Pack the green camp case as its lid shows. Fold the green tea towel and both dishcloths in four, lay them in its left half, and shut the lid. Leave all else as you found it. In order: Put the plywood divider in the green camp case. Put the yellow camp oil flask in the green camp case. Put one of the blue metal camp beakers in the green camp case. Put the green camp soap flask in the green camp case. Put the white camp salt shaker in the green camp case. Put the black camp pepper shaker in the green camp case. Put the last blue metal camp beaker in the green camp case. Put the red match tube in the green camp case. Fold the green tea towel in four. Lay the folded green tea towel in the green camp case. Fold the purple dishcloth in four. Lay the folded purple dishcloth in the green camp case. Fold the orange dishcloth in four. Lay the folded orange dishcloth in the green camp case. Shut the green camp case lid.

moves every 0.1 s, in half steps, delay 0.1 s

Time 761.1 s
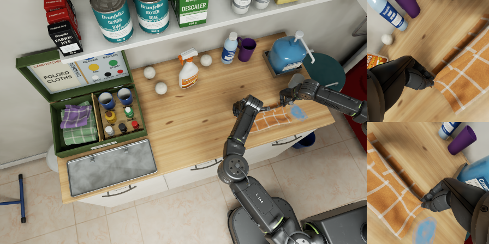C569 R627783386514594470459533585000t513534605i519541605m505542606r489538603l476540592e695729336 L574784371505595468515468406000t512466605i517457606m502462605r490462603l477460592e547725292

R497514509490500495500 L497516511489500499500
R499508504 L499510504492500501500
hold
L499500498
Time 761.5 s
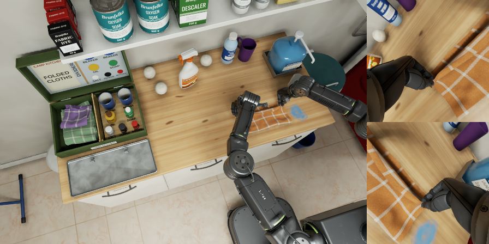C569 R626786388516592465460539583000t513534605i519542605m505542606r489538603l476540592e687729336 L574786373506592461515461409000t512466605i517457606m502462605r490462603l477460592e553728296

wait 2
L501498497
hold
R501500497t503526487i497486493m499493496r500502500l500501500 L501500497t504474488i499516493m502505497r500498500l500499500
R500502500t501511495i499499499m499503499r500507500l498508501 L502502499t502489495i500504498m501496499r499493500l498491501
R500506500t500491499i499513500m499511499r499520501l499520501 L500504500t501509499i501487501m500481501r498481501l498481501
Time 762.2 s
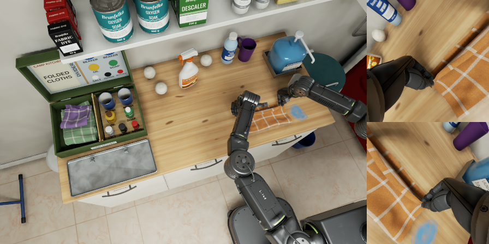C569 R626786388516592465460539583000t513534605i519542606m504542606r490538602l476540592e687730336 L574787373506592461515461409000t512466605i517457606m502462606r490462603l477460592e553728296

R499506503t500482500i500518501m500516500r500519500l500521500 L499504503t501519500i500482499m500481500r500481500l500478500
R499504504t500479500i499520499m500516499l502514499 L497504505t500522500i500482498m501484499l502485499
R498500507500500500500t500487500i499511499m500511500r501509499l501507499 L498502507t500513500i500490499m501490499r501491499
R497498509t500496500i499503499l501503499 L497500509t500504500i500497500m500495500l501497499
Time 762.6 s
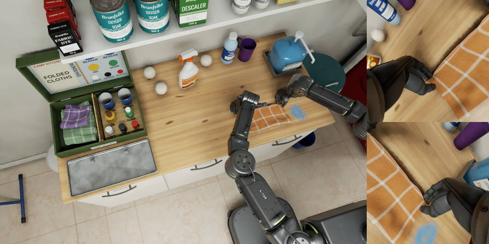C569 R626788389517592465460539583025t513520604i518559606m504557605r489557603l476561592e686730336 L573788374506592461515461409026t513480605i518440605m503443605r489443603l476438592e554729297

R497496511 L497496511
R496494512 L497494511
R496490514l500501500 L496490512
R497486511 L496486512
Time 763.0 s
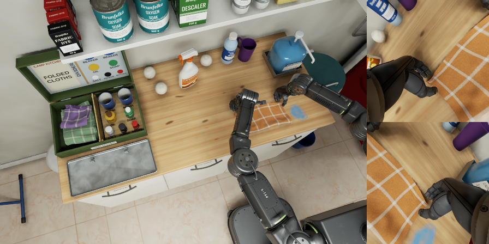C569 R625787391517592464460539583034t513516604i518562605m503562605r490563602l477564591e682731336 L573787376506592461515461409034t513484604i518437605m503438605r489438602l477436591e557729298

R497482509 L497482509
R498478507 L498478507
R499472504 L499472504
R502464499 L502464499
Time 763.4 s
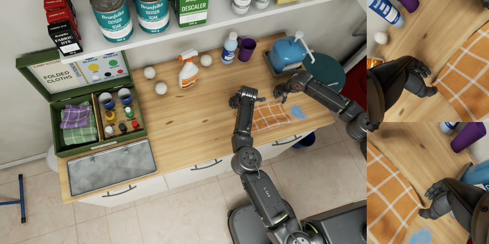C569 R624785394516592464460539583034t513516604i518562605m503563605r490563602l477565592e678730335 L572785379506592461515461409034t513484605i518437605m503438605r489438602l477435591e560728300

R504456492 L502456493
R504460488 L503458489
R503472491e498482501 Le499488498
hold
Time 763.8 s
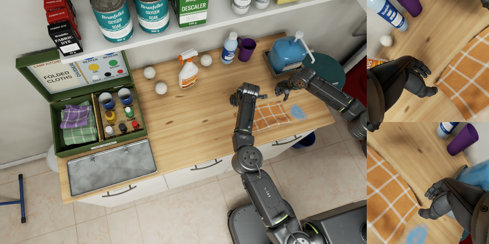C569 R625778394517592465461539583034t513516604i518562605m503563605r490563602l477565592e679727335 L572778379506592461515461409034t513484605i518437605m503438605r489438602l477435591e560725300

hold
hold
hold
hold
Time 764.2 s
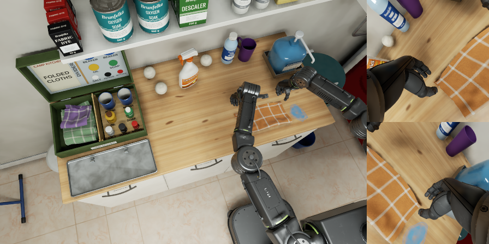C569 R624777394517592464461539583034t513516604i518562605m503563605r490563602l477565592e679725335 L572777379506592461515461409034t513484605i518437605m503438605r489438602l477435591e560724300

hold
R504498494 L502498493
hold
hold
R503498495
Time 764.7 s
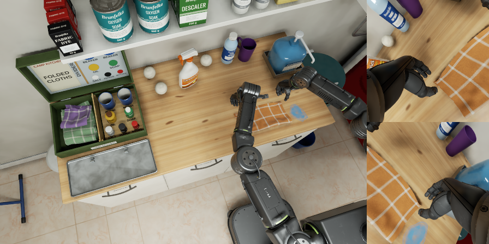C569 R625777393517592465461539583034t513516604i518562605m503563605r490563602l477565592e680725335 L572777378506592461515461409034t513484605i518437605m503438605r489438602l477435591e559724299

hold
hold
R499494492503494501500t500498500i500502500m500502500r500502500l500502500 L494490483508500499500t500502500i500498500m500498500r500497500l500498500
R496490489508488504500t500492500i500508500m500508500r500508500l500508500 L487482466515502501500t500503500i500497500m500497500l500497500
R494484483511480507500t500487500i500513500m500513500r500513500l500512499 L478474446526502502500r500497500
